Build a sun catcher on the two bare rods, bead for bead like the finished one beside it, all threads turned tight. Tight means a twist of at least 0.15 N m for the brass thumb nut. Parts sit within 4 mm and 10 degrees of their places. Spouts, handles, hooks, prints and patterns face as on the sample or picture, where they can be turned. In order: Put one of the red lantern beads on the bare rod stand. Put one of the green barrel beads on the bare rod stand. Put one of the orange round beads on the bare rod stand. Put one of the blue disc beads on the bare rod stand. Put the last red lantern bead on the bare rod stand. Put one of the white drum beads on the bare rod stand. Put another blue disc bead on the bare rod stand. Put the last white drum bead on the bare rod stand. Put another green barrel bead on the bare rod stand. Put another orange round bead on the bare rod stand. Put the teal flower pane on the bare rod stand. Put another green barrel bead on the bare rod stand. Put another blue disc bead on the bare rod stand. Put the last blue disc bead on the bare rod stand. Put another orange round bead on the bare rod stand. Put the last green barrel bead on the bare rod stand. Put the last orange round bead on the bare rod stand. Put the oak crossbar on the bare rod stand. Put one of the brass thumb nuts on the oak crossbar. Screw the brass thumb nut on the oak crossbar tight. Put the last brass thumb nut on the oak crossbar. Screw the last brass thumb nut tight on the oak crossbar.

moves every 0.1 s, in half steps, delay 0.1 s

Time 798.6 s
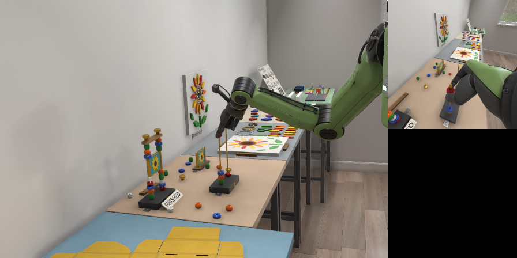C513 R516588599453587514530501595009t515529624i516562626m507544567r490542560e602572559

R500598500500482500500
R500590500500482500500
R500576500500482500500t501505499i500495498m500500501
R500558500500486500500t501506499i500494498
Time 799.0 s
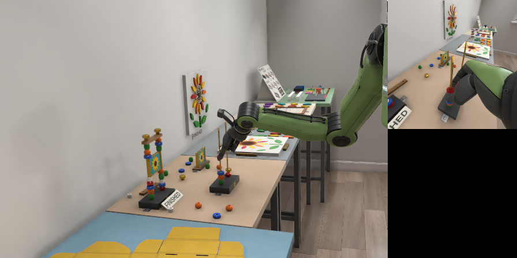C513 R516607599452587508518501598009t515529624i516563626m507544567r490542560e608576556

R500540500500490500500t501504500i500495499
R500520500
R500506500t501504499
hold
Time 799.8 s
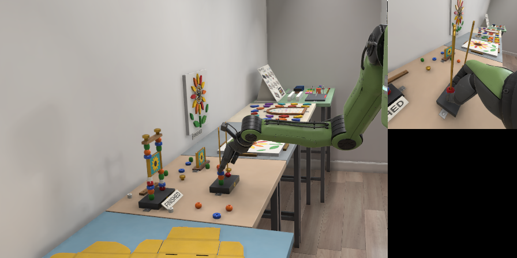C513 R516614599451587505512501599010t516529625i515563626m507544568r490542560e609577555

R512460493502508499500t500497500i500503500
R527444478503510496500t500496500i500504500
R539436460503510496500t500496500i500506500m500500502r500499502
R537434440502506499500r500499504
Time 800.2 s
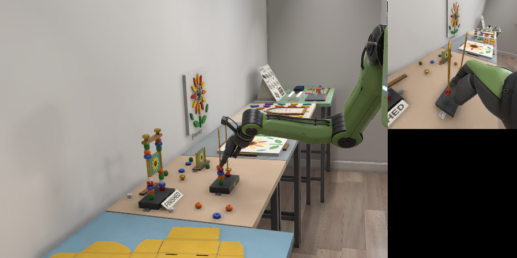C513 R520605596453588509518499598015t516525625i515566626m507544568r490542560e612575558

R528438431501500502500t499499499m500500502r500499504
R518446435499498503500m499500502r500500503
R514456444t499500500m499500502r500500502
R510470457498498501500m500500502r500500502
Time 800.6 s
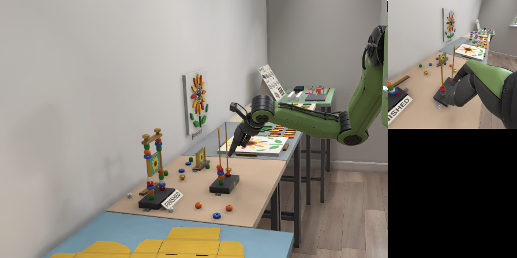C513 R526592582451587510519499598019t515524624i515570626m506544571r490541565e615575558

R507480471498498501500i500499499m500500502
R503490485m500500502
hold
Rm500500501
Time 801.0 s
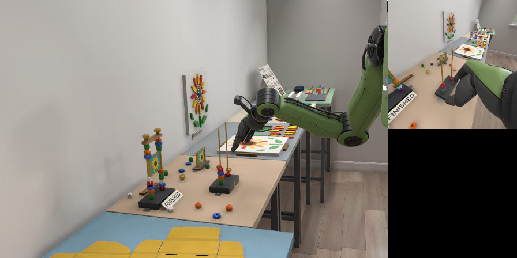C513 R527589579451587509518500598018t515524625i515570625m506544573r490541566e614576557

hold
hold
B500500506
B500500517
B500500530
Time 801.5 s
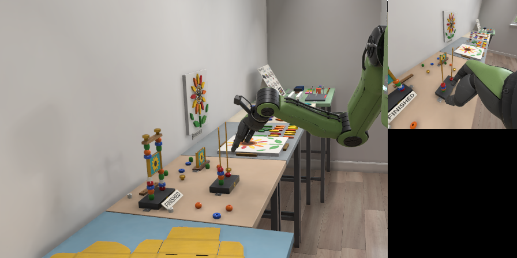C513 R525589577451587508516500599018t515524625i515570625m506544574r490541566e613576557

R496500497 B500500542
B500500553
B500500562
B500500570
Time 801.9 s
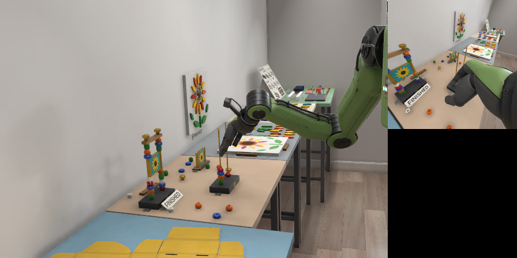C513 R511589564450587502504500600018t515524625i515570625m506544574r490541566e598576554

R499500498 B500500576
B500500580
B500500582
B500500582
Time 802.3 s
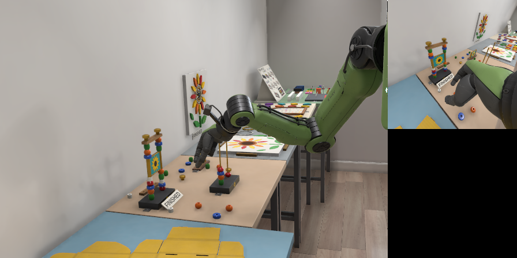C513 R490590536451587491483500598018t515524625i515570625m506544574r490541566e578576544

B500500582
B500500578
B500500572
B500500564
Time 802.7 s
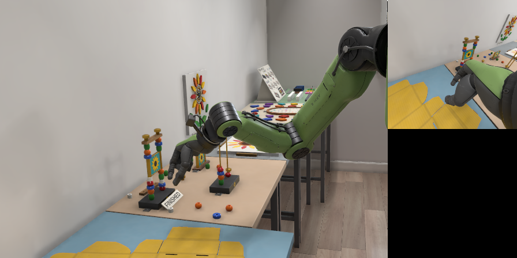C513 R476590502454587480461500592018t515524625i515570625m506544574r490541566e559576531

B500500555
B500500545
B500500533
R501500502 B500500521
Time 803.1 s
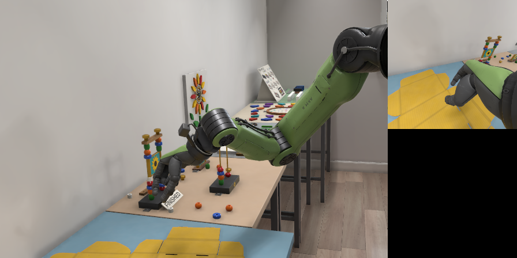C513 R471589479458587474447500585018t515524625i515570625m506544574r490541566e550576521

B500500509
R501500502
hold
hold
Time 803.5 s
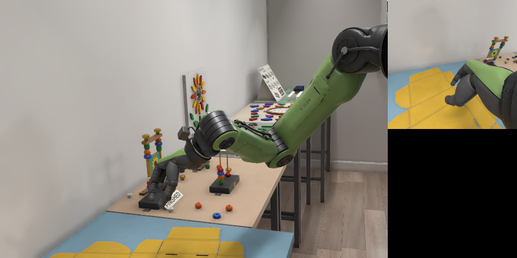C513 R470590475458587473445500584018t515524625i515570625m506544574r490541566e549576520

hold
R500504512499508498500t500497500i500504500
R500510528499518498500
R498518545498528497500
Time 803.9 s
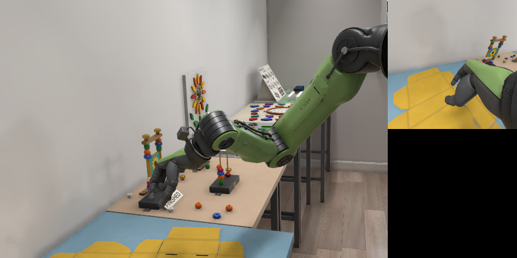C513 R470590478457587475450501587022t515522625i515573625m506544574r490541566e549575521

R498522554500534496500
R497522557500538496500
R498522558500540496500
R498522558501540497500
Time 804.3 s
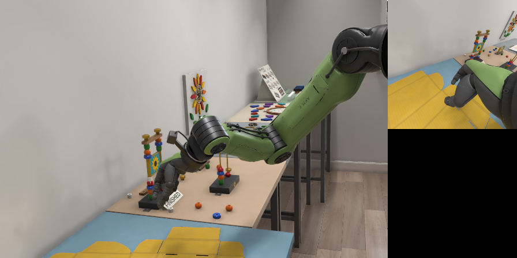C513 R470595490455588485474503596023t515521625i515574625m506544574r490541566e548574522

R498522558501540497500
R497522559502538499500
R498524561503538501500
R499526563503538501500
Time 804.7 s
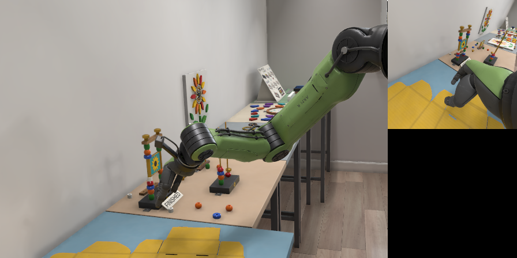C513 R469600502453588498501503600023t515521625i515574625m506544574r490541566e547572523

R499526563502540503500
R497526564503538505500
R497526564503538505500
R498526561503538505500
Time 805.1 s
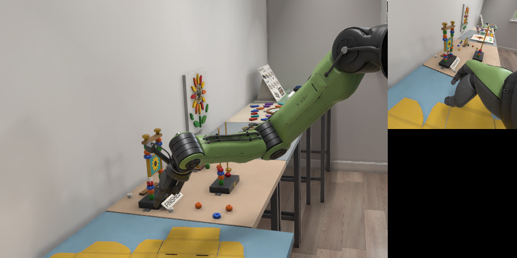C513 R468606517453587515532501595023t515521625i515574625m506544574r490541566e545571524

R498524561503538505500
R499522560505538504500
R500520557504538503500
R503520554504540503500
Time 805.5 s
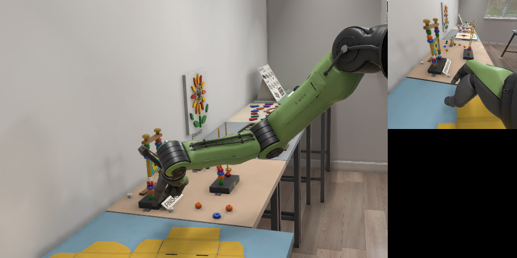C513 R468611528455585528553500585023t515521625i515574625m506544574r490541566e542570522

R503518551504540503500
R505516550503538501500
R504514548502538499500
R508512546502538499500
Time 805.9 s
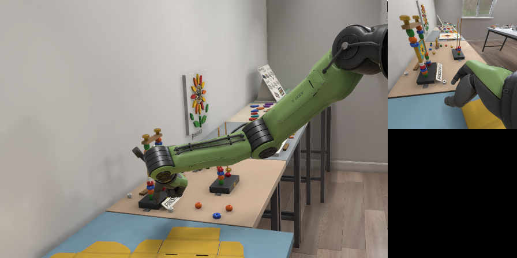C513 R469615541466584542577499564023t515521625i515574625m506544574r490541566e537568518

R509512545502538499500
R512512546500538500500
R512514546500538500500
R512520542497532499500
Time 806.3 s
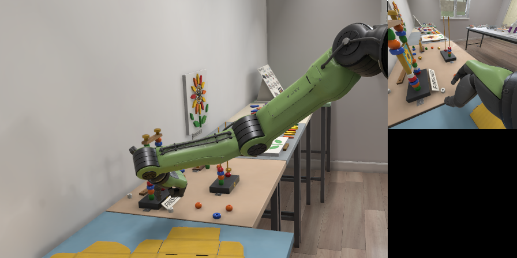C513 R471617549477584549590499544023t515521625i515574625m506544574r490541566e530563513

R512526534496524500500
R510530522493512499500
R507528512
R504518503496498500500
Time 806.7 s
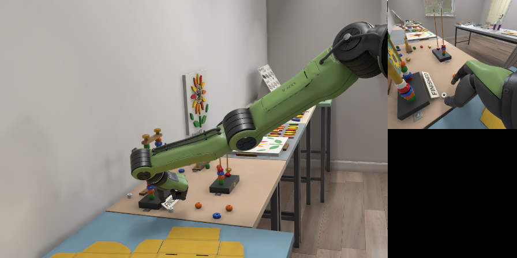C513 R473623554483586547594500534023t515521625i515574625m506544574r490541566e525559510

R502508499
hold
R500500500500500500500
hold
R499500503500498500500t500506500i499497500
R495510516500486500500t500507500i499496500
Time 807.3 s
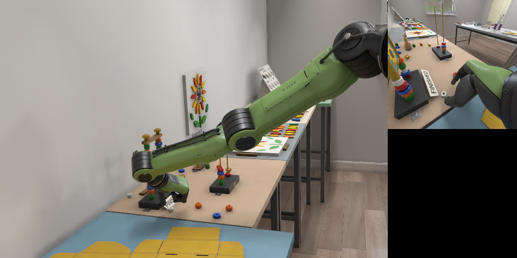C513 R473624555482587547594500535022t515522625i515573625m506544574r490541566e525559510

R493522532500474500500i500496500
R493532529500470500500t500506500i500496500
R495536516500472500500t500505500i500496500
R498530505500480500500t500505500i500496500
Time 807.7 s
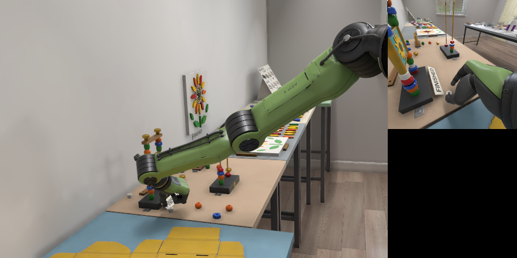C513 R472629559475587543587500550012t515529625i515569625m506544574r490541566e529563513

R500520500500486500500t500505500i500496500
R500510500t500505500i500496500
Rt500505500i500496500
Rt500505500i500495500
